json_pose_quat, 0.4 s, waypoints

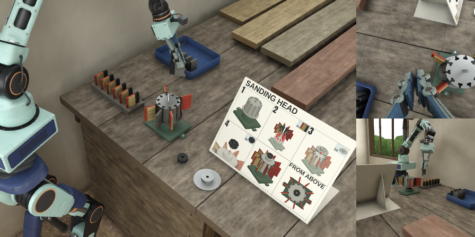R 537 -322 224, 8 -37 -92, -97 -25 1, 8. Base. Camera -578 -928 1105, 65 35 -68, 50 -87 3
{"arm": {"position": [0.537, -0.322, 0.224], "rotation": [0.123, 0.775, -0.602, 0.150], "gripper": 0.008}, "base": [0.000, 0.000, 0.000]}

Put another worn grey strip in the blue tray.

{"arm": {"position": [0.653, -0.244, 0.201], "rotation": [0.083, 0.886, -0.419, 0.180], "gripper": 0.000}}
